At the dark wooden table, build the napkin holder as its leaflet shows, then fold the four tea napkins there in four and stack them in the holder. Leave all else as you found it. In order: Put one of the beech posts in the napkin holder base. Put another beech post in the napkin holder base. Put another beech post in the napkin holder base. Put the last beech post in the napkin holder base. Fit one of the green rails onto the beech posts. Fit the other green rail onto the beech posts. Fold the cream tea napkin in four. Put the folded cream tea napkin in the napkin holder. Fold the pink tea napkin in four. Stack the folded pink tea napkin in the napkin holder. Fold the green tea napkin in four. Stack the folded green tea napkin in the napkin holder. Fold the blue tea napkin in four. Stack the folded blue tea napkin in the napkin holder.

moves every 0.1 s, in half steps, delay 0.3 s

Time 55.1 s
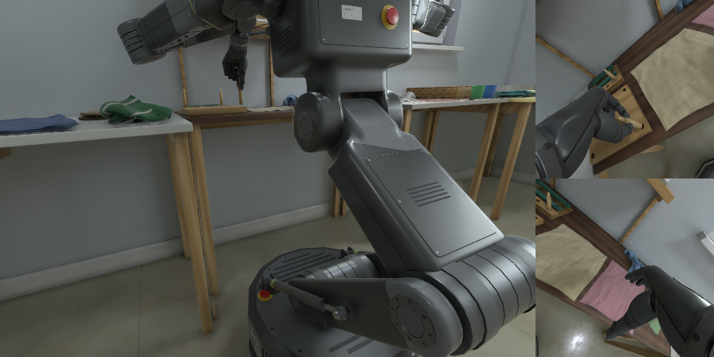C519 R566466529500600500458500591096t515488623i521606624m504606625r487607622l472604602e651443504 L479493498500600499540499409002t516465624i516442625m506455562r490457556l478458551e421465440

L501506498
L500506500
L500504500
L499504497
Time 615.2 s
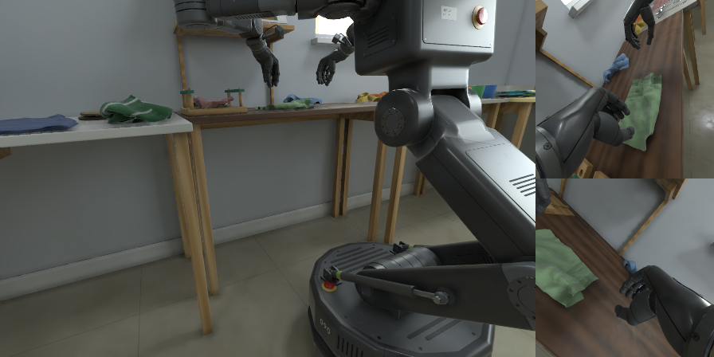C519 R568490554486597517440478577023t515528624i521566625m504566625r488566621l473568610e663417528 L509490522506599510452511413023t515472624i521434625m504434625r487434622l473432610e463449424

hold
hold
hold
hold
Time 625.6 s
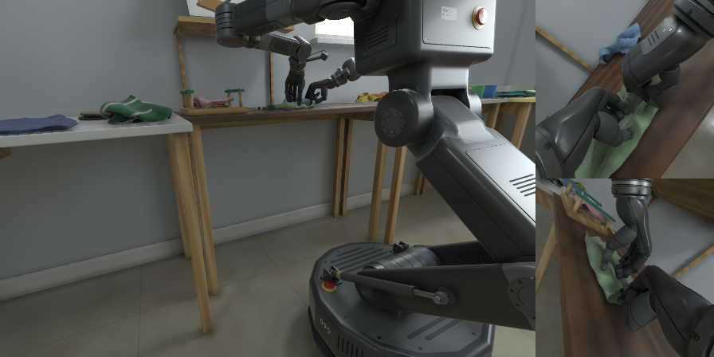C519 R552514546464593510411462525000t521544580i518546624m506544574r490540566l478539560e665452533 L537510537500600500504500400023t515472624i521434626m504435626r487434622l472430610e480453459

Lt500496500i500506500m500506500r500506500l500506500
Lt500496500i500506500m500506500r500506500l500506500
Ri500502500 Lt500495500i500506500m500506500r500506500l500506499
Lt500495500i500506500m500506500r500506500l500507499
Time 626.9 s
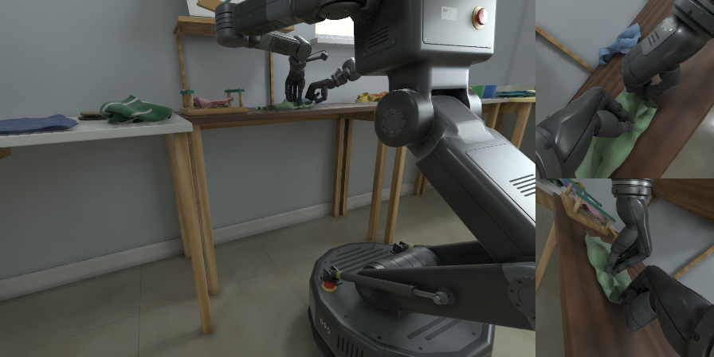C519 R552514546464593510411462525000t521544580i517548624m506544574r490540566l478539560e665452533 L537510537500600500504500400000t514463626i521451625m504452626r487453621l473451609e480453459

Li496514494
hold
Li495513494
Li493511495m501507496
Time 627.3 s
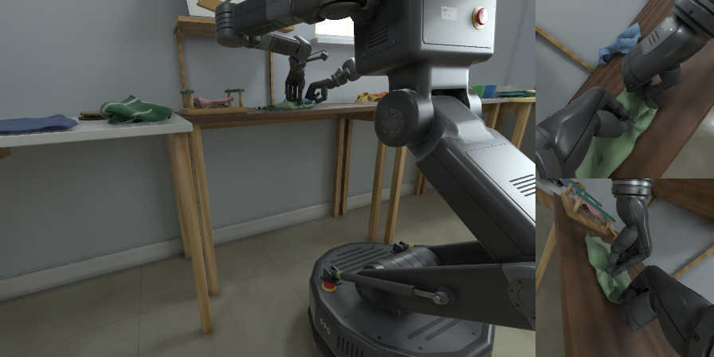C519 R552514546464593510411462525000t521544580i517548625m506544574r490540566l478539560e665452533 L537510537500600500504500400000t515461625i524451625m504452626r487453621l473451609e480453459

hold
hold
Li499513494
hold
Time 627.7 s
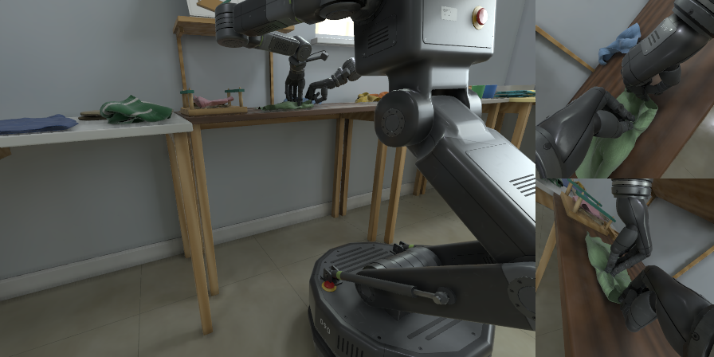C519 R552514546464593510411462525000t521544580i517548625m506544574r490540566l478539560e665452533 L537510537500600500504500400000t515461625i525452625m504452626r487453621l473451609e480453459

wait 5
L499492497502500501500
L498486495506500501500
L499476493509500500500
L499472490511500501500
L500468488513500500500e488486484
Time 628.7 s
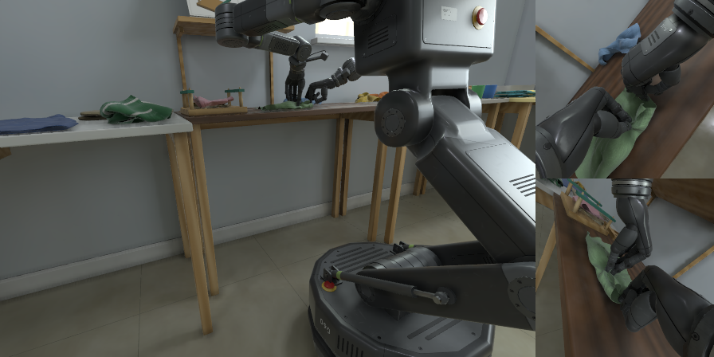C519 R552514546464593510411462525000t521544580i517548625m506544574r490540566l478539560e665452533 L537510537500600500504500400000t512461625i519451625m503451626r487453621l473451609e479453459

L499468486515500501500
L500474487513500500500
L501480489509500500500
L501490494504500500500
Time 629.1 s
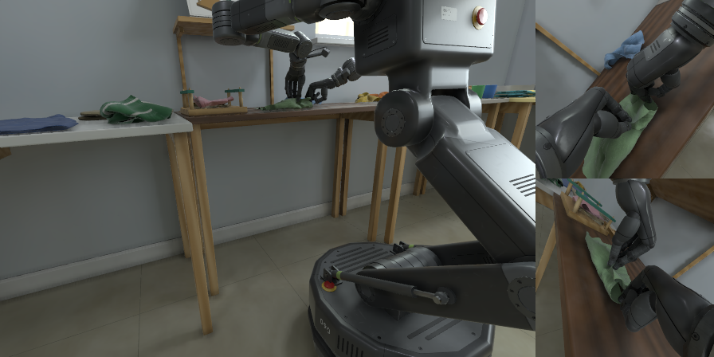C519 R552514546464593510411462525000t521544580i517548625m506544574r490540566l478539560e665452533 L537505536500600507504507400000t512461625i519451625m503451626r487453621l473451609e478452457

hold
hold
R496502507
R492502514
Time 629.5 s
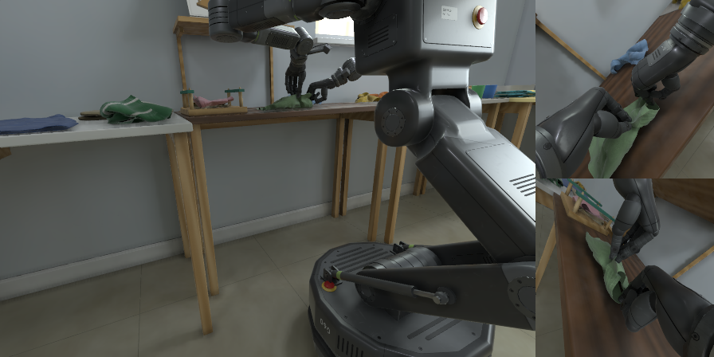C519 R552514546464593510411462525000t521544580i517548625m506544574r490540566l478539560e665452533 L537502535499599514504514401000t512461625i519451625m503451626r487453621l473451609e476451455

R491500520
R491500520
R490500522
R489502521
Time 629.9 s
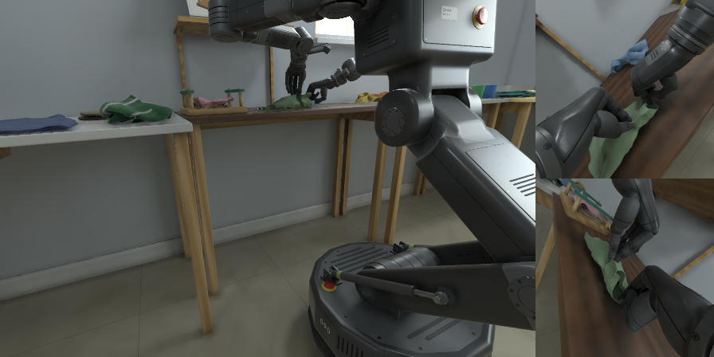C519 R551514547464593510411462525000t521544580i517548625m506544574r490540566l478539560e664451533 L537502535499599514504514401000t512461625i519451625m503451626r487453621l473451609e476451455

R490500522
R490500522
R490502522
R491502520
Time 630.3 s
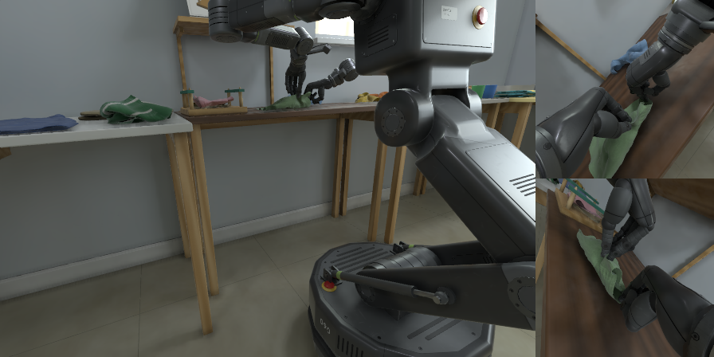C519 R549514551464593510411462525000t521544580i517548625m506544574r490540566l478539560e661449534 L537502535499599514504514401000t512461625i519451625m503451626r487453621l473451609e476451455

R494502519 L501502498
R493500521 L502506496
R491500520 L505512496
R491500520 L506512494
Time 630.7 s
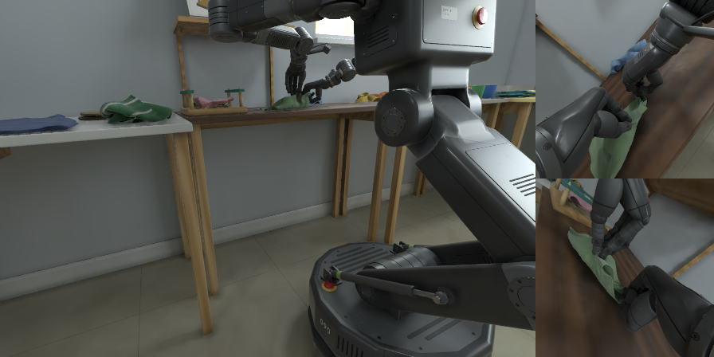C519 R547514555464593509411462525000t521544580i517548625m506544574r490540566l478539560e657447535 L537502535499599514504514401000t512461625i519451625m503451626r487453621l473451609e476451455

R492502519i499500500 L506512494
R493502517i499500500 L506510494
R495502513i500501500
R499502506501502498500i500501500
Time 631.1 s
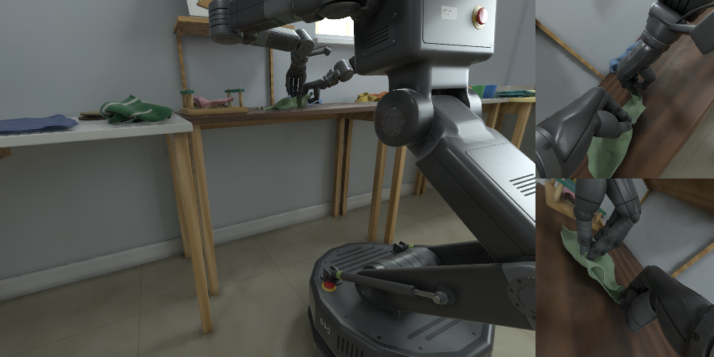C519 R546514559464593509411462525000t521544580i517548625m506544574r490540566l478539560e654445535 L538504534499599514504514401000t512461625i519451625m503451626r487453621l473451609e476452455

hold
hold
hold
Ri499503501 L502500496504500500500
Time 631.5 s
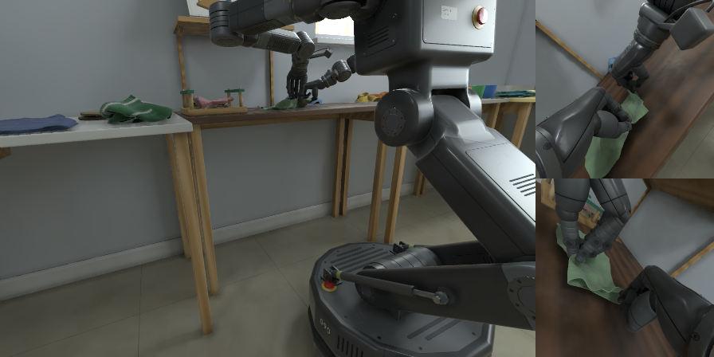C519 R545514561464593510411463525000t521544580i518546624m506544574r490540566l478539560e651443535 L538505534499599514504514401000t512461625i519451625m503451626r487453621l473451609e476453455

L502504496507498499500
Ri499504501 L503508495512496500500
Ri499504501 L505510496515496501500
L507514495517496502500
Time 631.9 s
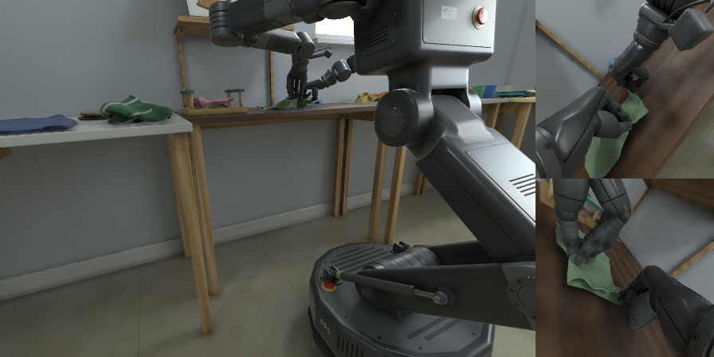C519 R545514561464593510411463525000t521544580i517546624m506544574r490540566l478539560e651443535 L539505534499599515504515401000t512461625i519451625m503451626r487453621l473451609e476453455

L506514497520494502500
Ri499505502 L505514496520494502500
L505512496520494502500e502526496
L505508496515496501500
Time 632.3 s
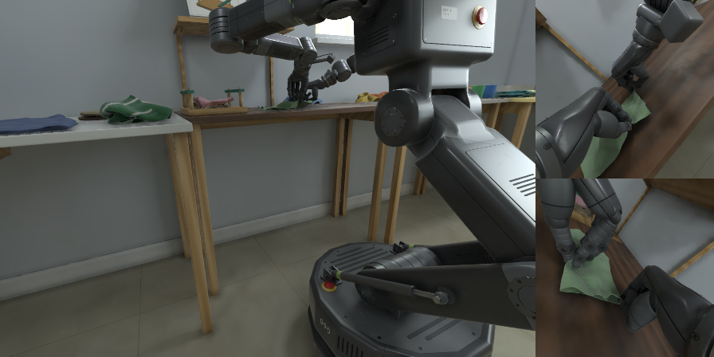C519 R545514561464593510411463525000t521544580i517546624m506544574r490540566l478539560e651443535 L539508534498597525507525403000t512461625i519452625m503451626r487453621l473451609e476457454

L506506497512498500500
hold
hold
hold
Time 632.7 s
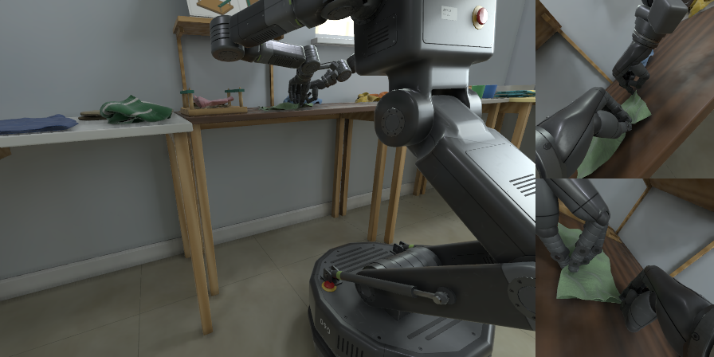C519 R545514561464593510411463525000t521544580i517549625m506544574r490540566l478539560e651443535 L540510534496593536510536407000t512462625i519452625m503451626r487453621l473451609e476463453

Lt505474490
Lt504482493i502506497m501502497r500495501l499496501
Lt503498498i502491502m500491500r500488501l498487501
Lt503509499i502485501m501485500r500485501l498483501
Ri500501500 Lt502513500i500483501m500486500r501490500l500487499
Li500489499m500491499r500492499l501493499
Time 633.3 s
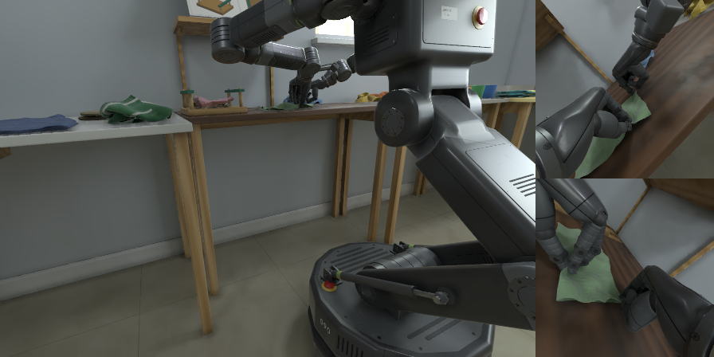C519 R545514561464593510411463525000t521544580i517550625m506544574r490540566l478539560e651443535 L541510534496593537510537408000t512462625i519451625m503451626r487452621l473450609e476464453

Ri500497499 Lt500505500i500496499l501497499
Ri500499500 Lt500501500m500499500l501498500
hold
hold
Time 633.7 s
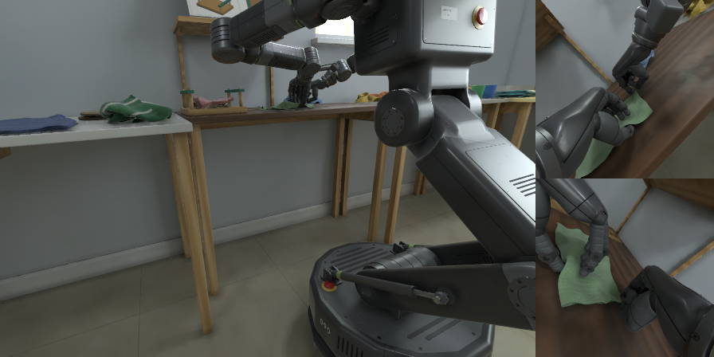C519 R545514561464593510411463525000t521544580i517550625m506544574r490540566l478539560e651443535 L541510534496593537510537408022t515472624i521434626m504435625r488437622l472433609e476464453

R504494500i500499500
R506484501
R515472506
R520464509
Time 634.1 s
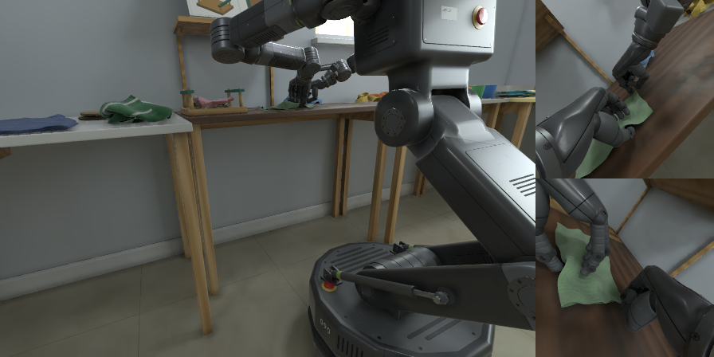C519 R545514561464593510411463525000t521544580i517549625m506544574r490540566l478539560e651443535 L540510534496593537510537408024t515473624i521434625m504434625r487434621l472431609e476464453

R519472506
hold
hold
hold
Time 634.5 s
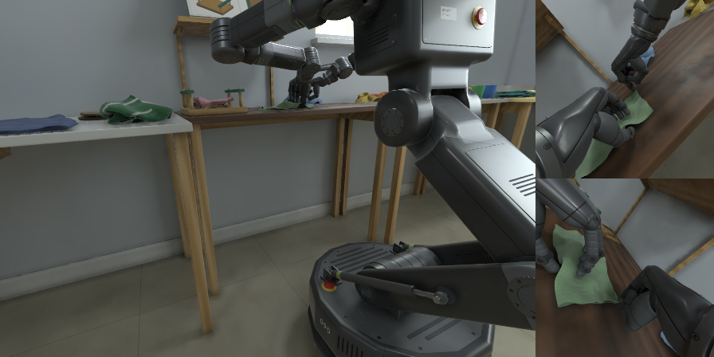C519 R547511563464593510411463526000t521544580i517547624m506544574r490540566l478539560e653439535 L540510534496593537510537408024t515473624i521434625m504434625r487434621l472431609e476464453

hold
R503492499 L501492489500498500500t500504500i500496500m500496500r500495500l500496500
R506488501500504500500 L502482480
R511480504501506498500 L501468473497502501500t500503500
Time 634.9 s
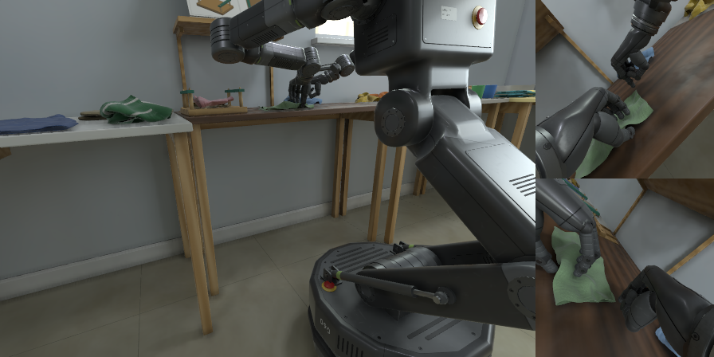C519 R548509563464593510411463525000t521544580i517547624m506544574r490540566l478539560e653436534 L540510534496593537510537408024t515473624i521434625m504434625r487434621l472431609e476464453

R518478505499508497500 L498460474495508502500
R519474506499508497500 L493452480490516501500
R521474507497510496500 L487450486486522501500
R519474506498510495500 L481454492484524500500e477438471
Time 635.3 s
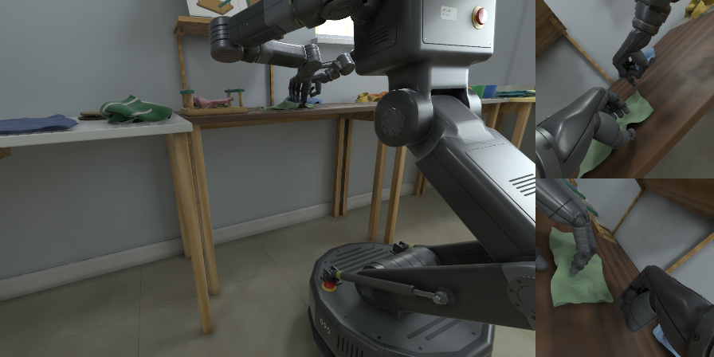C519 R549507563465593511411463527000t521544580i517547624m506544574r490540566l478539560e654435534 L541508531496593537510537408031t515476624i521430625m504430625r487430621l472428609e476463452

R521474507498510495500 L478460495484526500500
R520476504498512495500 L477470496488526500500
R522478505498512495500 L478480499490528501500
R522476505497512494500e508478493 L474486502492528502500
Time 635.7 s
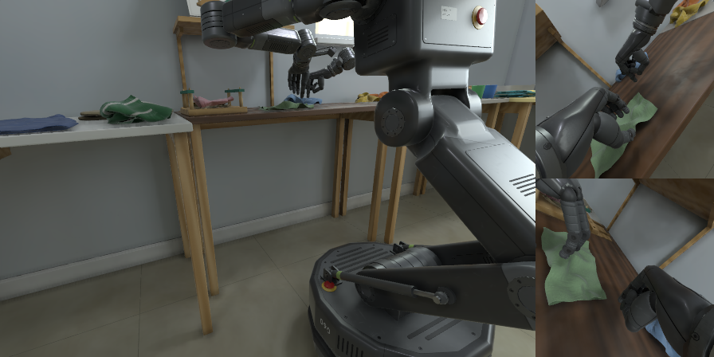C519 R553503565468594512412466533000t521544580i517547624m506544574r490540566l478539560e656430533 L539499528499596529498529404031t515476624i521430625m504430625r487429621l472428609e471454447

R524476506498512495500e510478490 L473488504492528502500
R524476506497514494500e512480491 L470488504494528503500
R523478504498512495500 L470488504493530505500
R522478505497512494500 L470488504491530504500
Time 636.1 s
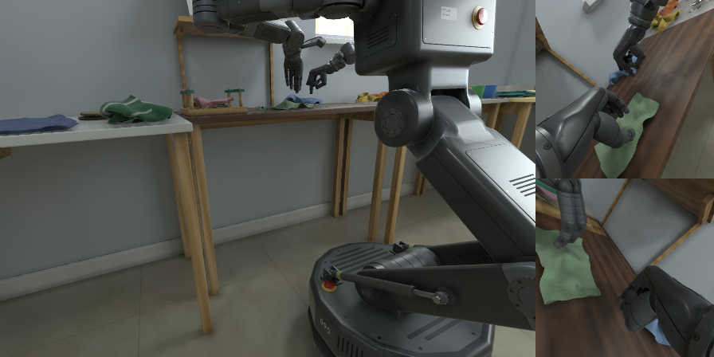C519 R557499567472595513414469540000t521544580i517547624m506544574r490540566l478539560e658425531 L534496527503598522481522404031t515476624i521430625m504430625r487429621l472428609e468446442

R523476508498510495500e507478490 L472486505492530502500
R523478508497510496500e507484492 L473488504492528502500
R525480509497510496500e511488492 L471488503494528503500
R525480509496510495500e511488492 L471488503493528505500
